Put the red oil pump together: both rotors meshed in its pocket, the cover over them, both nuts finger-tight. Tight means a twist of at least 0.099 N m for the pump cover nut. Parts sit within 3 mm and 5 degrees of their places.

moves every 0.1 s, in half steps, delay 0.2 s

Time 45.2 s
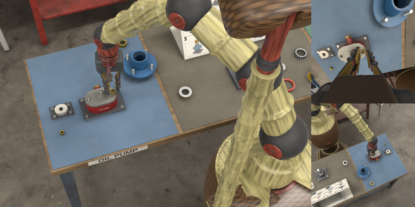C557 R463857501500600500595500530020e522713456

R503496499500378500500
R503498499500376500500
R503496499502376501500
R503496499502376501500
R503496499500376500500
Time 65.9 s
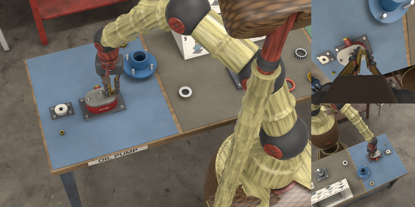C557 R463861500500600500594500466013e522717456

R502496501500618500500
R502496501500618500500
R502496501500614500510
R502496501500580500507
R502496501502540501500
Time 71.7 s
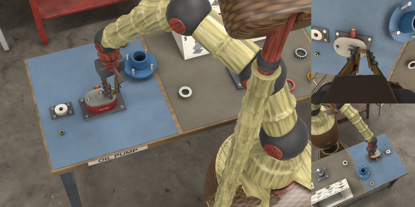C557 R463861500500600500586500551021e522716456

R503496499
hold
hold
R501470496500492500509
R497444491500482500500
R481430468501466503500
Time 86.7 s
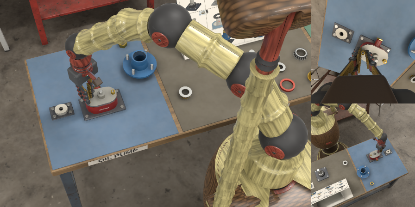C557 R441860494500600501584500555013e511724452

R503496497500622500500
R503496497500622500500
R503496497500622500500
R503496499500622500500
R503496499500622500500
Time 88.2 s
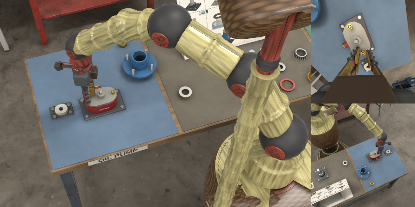C557 R441860493500600500494500400020e511724452

hold
R503496499500454500500
R503496499500406500500
R503496499500380500500
R504496499500380500500
R504496499500380500500
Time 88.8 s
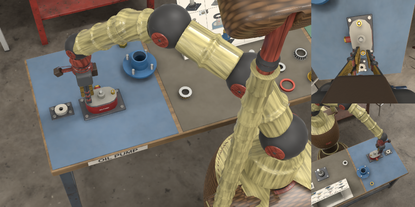C557 R441860493500600500545500411020e511724452

R503494499500380500500
R503494499500378500500
R503496499500378500500
R503498499500380500500
R503496499500380500500
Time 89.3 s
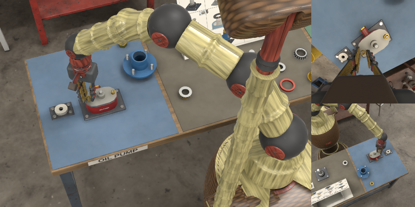C557 R441860493500600500600500496020e511724452

R503496499500380500500
R504496499500378500500
R504496499500378500500
R503496499500380500500
R503496499500380500500
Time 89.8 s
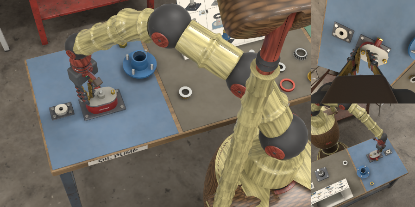C557 R441860493500600500553500585020e511724452

R503496497500380500500
R503496499500380500500
R503496499499380502500
R503496499499378502500
R503496499502378501500
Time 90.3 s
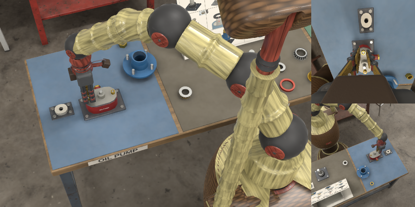C557 R441860493500600500452500588020e511724452

R503496499502378501500
R503496497500380500500
R504496499500380500500
R503496499500380500500
R503496499499380502500
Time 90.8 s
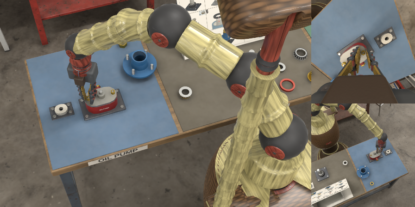C557 R441860493500600500400500501020e511724452

R503496499499386502489
R504496499502422501500
R503496499502470501500
R503496497500538500500
R503496499500592500500
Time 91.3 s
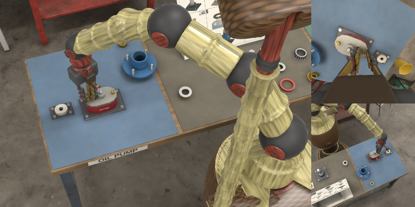C557 R441860493500600500426500433015e511724452

R504496499500620500500
R504496499500624500500
R504496499500624500496
R504496499500624500504
R504496499500624500500
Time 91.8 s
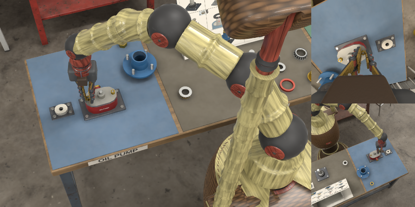C557 R441860493500600500402500519013e511724452

R504496499500624500500
R504496499500624500500
R505496497500624500500
R505496497498626499500
R505496497498626499500
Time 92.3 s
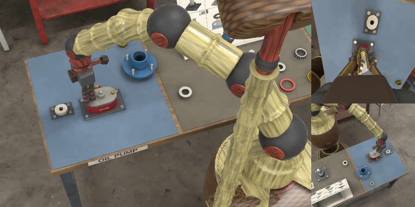C557 R441860493500600500471500596013e511724452

R505496497500624500500
R505496497500624500500
R505496497500624500500
R505496497498624499500
R505496497498624499500
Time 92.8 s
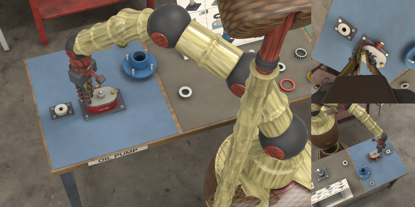C557 R441860493500600500579500561013e511724452

R505496497500624500500
R503496497500624500500
R503496497500626500500
R503496497500626500500
R503496497500624500500
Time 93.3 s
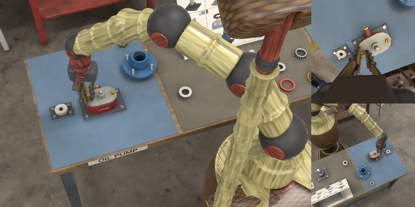C557 R441860493500600500591500458013e511724452

R503496497499624502500
R503496499499618502510
R503496499500582500507
R503496499500542500500
hold
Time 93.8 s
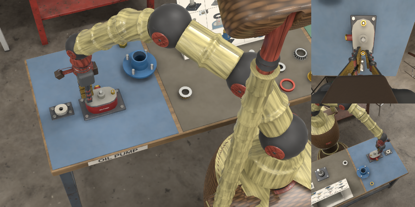C557 R441860493500600500526500403013e511724452

hold
hold
R503496499500500500500
hold
hold
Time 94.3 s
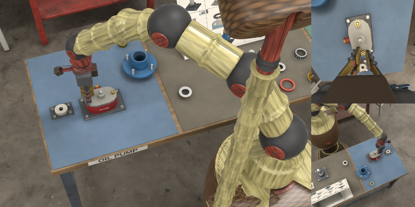C557 R441860493500600500520500402020e511724452

hold
R504496499500450500500
R503496499500402500500
R503496499500376500500
R503496499500376500500
R503496499500376500500
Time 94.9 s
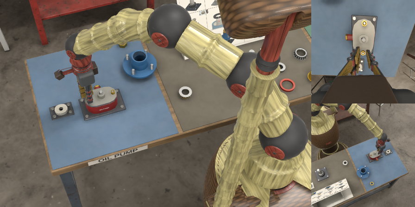C557 R441860493500600500567500426020e511724452

R503496499500376500500
R503494499499374502500
R504496499499374502500
R504496499500374500500
R505496497502376501500
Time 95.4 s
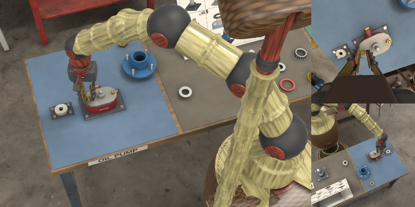C557 R441860493500600500599500515020e511724452

R501496498502376501500
R503496499500374500500
R503496499500374500500
R503496499500376500500
R503496499500376500500
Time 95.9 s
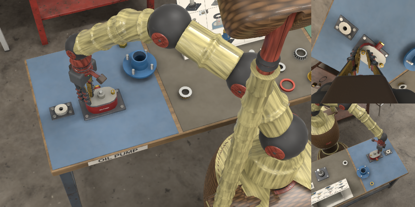C557 R441860493500600500520500598020e511724452

R503496499500374500500
R503496499499374502500
R504496499501376503500
R504496499502376501500
R503496499502374501500
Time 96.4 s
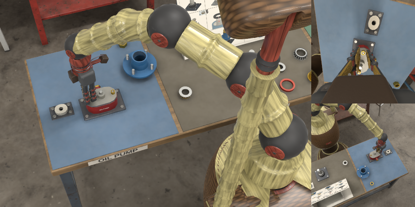C557 R441860493500600499430500571020e511724452

R501496496500374500500
R503496499500376500500
R504496499500376500500
R504496499500382500488
R503496499500420500500
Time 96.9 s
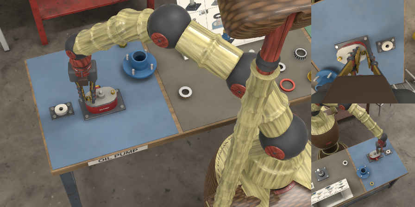C557 R441860493500600500409500460020e511724452

R503496499499470502500
R503496499499538502500
R503496499500590500500
R504496499500620500500
R504496499500626500500
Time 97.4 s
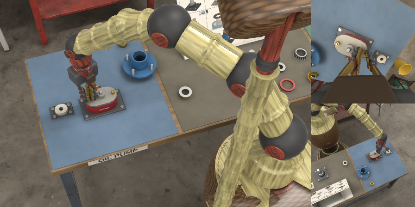C557 R441860493500600500416500445014e511724452

R504496499500626500500
R504496499500624500500
R504496499500624500500
R504496499498626499500
R504494499498626499500
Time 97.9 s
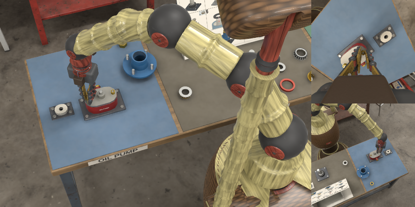C557 R441861493499600500413499549013e511724452

R505494497498626499500
R505494497501626498500
R505496497501626498500
R505496497498624499500
R505496497498624499500
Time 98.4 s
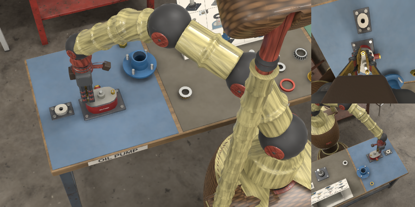C557 R441861493500600500505500600013e511724452

R505496497500626500500
R505496497500626500500
R503496497500626500500
R503496497498624499500
R503496497498624499500
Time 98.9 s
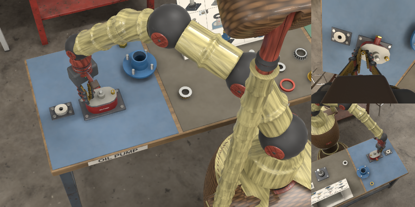C557 R441861493500600500591500541013e511724452

R503496499499626502500
R503496499500626500500
R503496499500626500500
R503496499500626500500
R503496499500618500510
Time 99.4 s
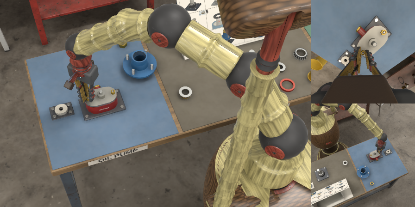C557 R441861493500600500571500430013e511724452

R503496499500582500507
R504496499500542500500
hold
hold
hold
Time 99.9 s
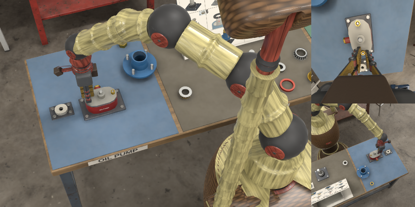C557 R441861493500600500518500402017e511724452

hold
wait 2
R503494499502452501500
R503494499502402501500
R503496497500376500500
R503498497500374500500
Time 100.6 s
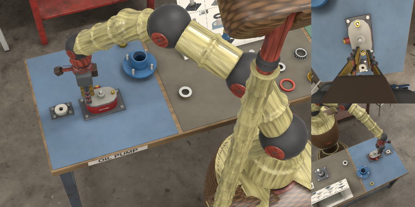C557 R441861493500600500538500407020e511724452

R503496499500374500500
R503496499500372500500
R503496499500372500500
R503496499500374500500
R503494499500374500500
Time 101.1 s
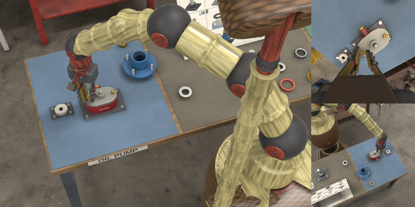C557 R441861493500600500600500493020e511724452

R504496499500374500500
R504496499500374500500
R503496499500374500500
R503496499500374500500
R503496499500374500500
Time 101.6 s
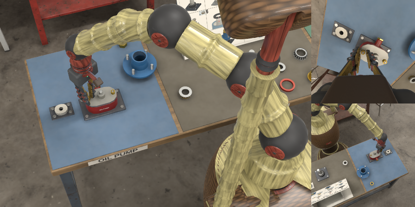C557 R441861493500600500551500586020e511724452

R503496499500374500500
R503496499499374502500
R503496499499372502500
R504496499502372501500
R503496499502374501500
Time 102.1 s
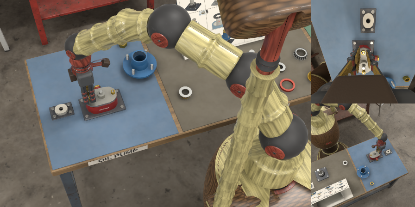C557 R441861493500600499446500584020e511724452

R503496499500374500500
R501496503500374500500
R501496504500374500500
R501496503499374502500
R501496498499382502480
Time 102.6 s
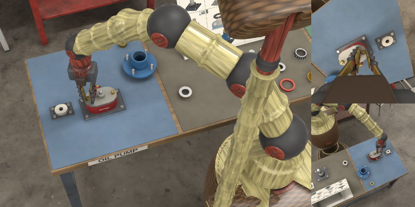C557 R441861494500600500401500489020e511725452

R501496496502422501500
R501496496502468501500
hold
hold
hold
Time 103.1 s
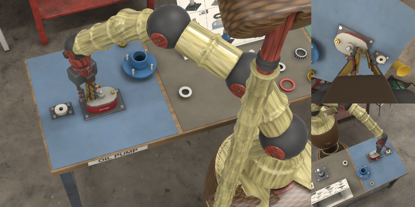C557 R441861494500600500430500429019e511725452

hold
hold
R503496499500508500500
R504496499500546500500
R504496499500588500500
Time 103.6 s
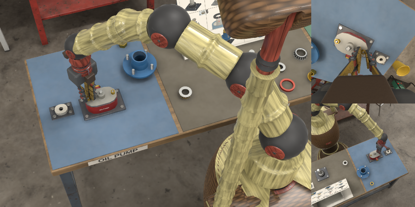C557 R441861494500600500430500429013e511725452

R506496500500610500500
R506496500500616500500
R506496500500618500500
R507496498500618500500
R507496498500616500500
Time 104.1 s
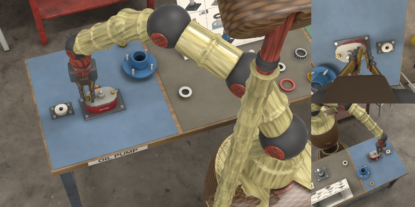C557 R441861494500600500401500512013e511724452

R507496498500616500500
R507496498500616500500
R508496496500618500500
R506496496500618500500
R506496496498618499500
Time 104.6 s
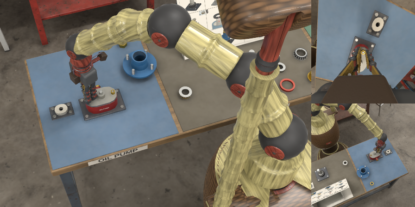C557 R442861494500600500459500591013e511724452

R506496496498616499500
R504496495500616500500
R504496495500618500500
R504496495500618500500
R503496497500618500500
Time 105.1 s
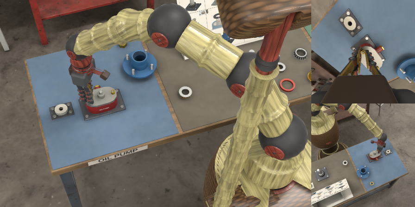C557 R441861493500600500557500582013e511724452

R503496497500616500500
R501496496499616502500
R501496496499616502500
R501496498500618500500
R501496498498616499500
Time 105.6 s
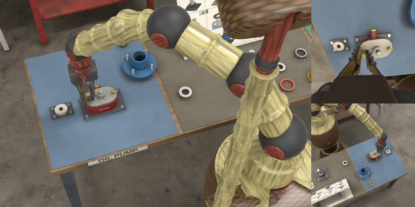C557 R441861493500600500600500494013e511724452

R501496498498606499500
R503496499499594502500
R503496499500588500500
R503496499500586500500
R502496501500588500500
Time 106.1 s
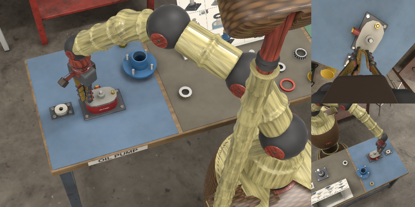C557 R440861493500600500558500418014e511724452

R504496499500582500500
R504496499500554500500
hold
hold
hold
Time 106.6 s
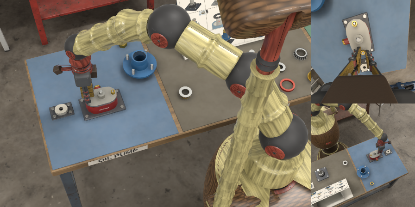C557 R441861493500600500507500400013e511725452

R500496500500500500510
R500496500500500500508
hold
hold
hold
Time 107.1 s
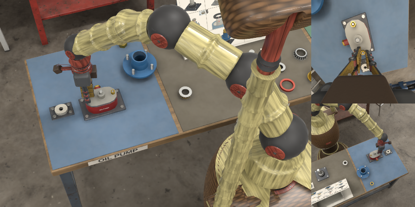C557 R441861493501600500507500400014e510725452

hold
R505480497
R505456497
R510426495499500502519
R524408485
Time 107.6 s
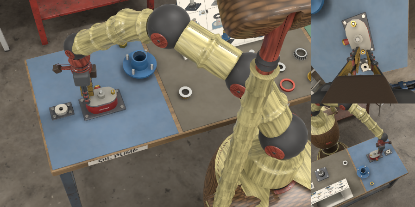C557 R440856493500600500507500400021e512723452

R537406478500500500500
R540418475
R534440480
R521462488
R513480494
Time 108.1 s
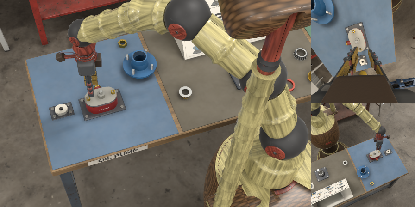C557 R448838489499600500507500400040e522708445

hold
hold
hold
hold
hold
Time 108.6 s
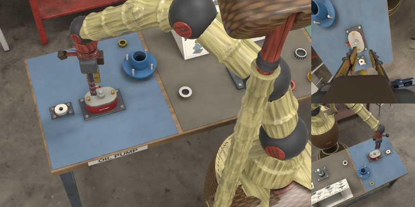C557 R449836488500600500507500400040e524706445

hold
hold
hold
hold
R503496499
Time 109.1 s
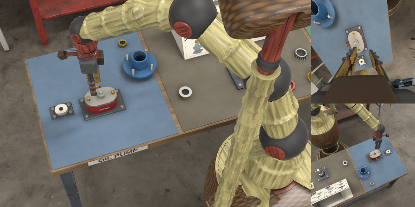C557 R449836488500600500507500400040e524706445

hold
hold
hold
hold
hold
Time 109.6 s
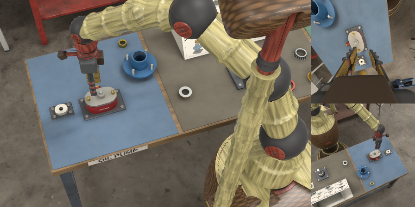C557 R449836488500600500507500400040e524706445

done
